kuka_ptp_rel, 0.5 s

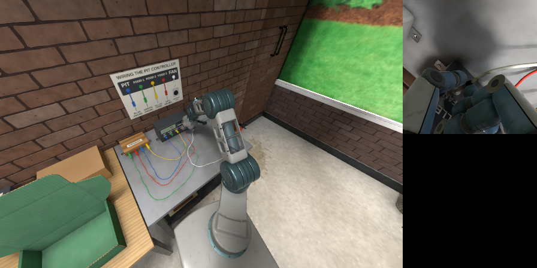R joints 37 -40 37 98 -1 17 -102, 730 -64 57, 47 5 -88, -26 96 -9, 2, tips 0 -19 161, -16 0 125, 0 1 149, 23 0 96. Torso joints 565. Base. Camera 14 131 738, 64 -27 -72, -39 -92 0

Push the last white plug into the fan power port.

PTP_REL {A1 0.17, A2 -0.16, A3 -0.23, A4 0.34, A5 -0.15, A6 -0.40, A7 -0.05}
GRIP(30.6)
SET_thumb({thumb_x 0.0, thumb_y -28.5, thumb_z 4.2})
SET_middle({middle_x 0.0, middle_y 12.0, middle_z 9.8})
